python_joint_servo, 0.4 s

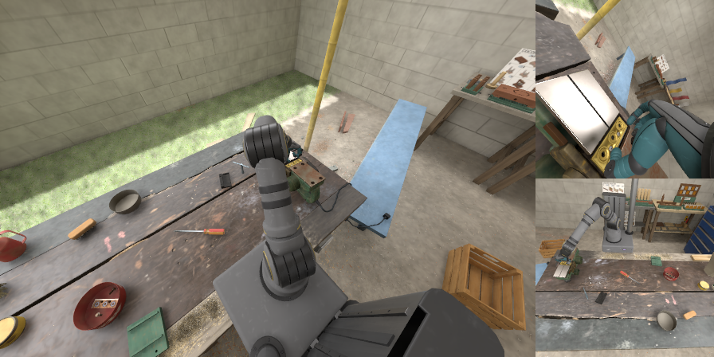R joints 18 39 -21 91 -34 51 78, 386 -351 954, -27 3 -96, -9 -100 -1, 28, tips 13 12 91, 13 67 92, 6 37 59. Torso joints 593. Base. Head -38 52. Camera -1 111 1559, 49 -39 -78, -62 -78 0
arm.servo_j([0.318, 0.672, -0.360, 1.589, -0.600, 0.890, 1.355])
arm.gripper.move(0.028)
arm.move_thumb(0.013, 0.012, 0.091)
arm.move_index(0.013, 0.067, 0.092)
arm.move_middle(0.006, 0.037, 0.059)
torso.move(0.593)
base.move(0.000, 0.000, 0.000)
head.move(-0.669, 0.899)

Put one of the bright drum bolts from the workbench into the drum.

arm.servo_j([0.305, 0.653, -0.361, 1.596, -0.595, 0.906, 1.367])
arm.gripper.move(0.027)
arm.move_thumb(0.014, 0.014, 0.091)
arm.move_index(0.013, 0.064, 0.092)
arm.move_middle(0.006, 0.037, 0.062)
head.move(-0.667, 0.899)
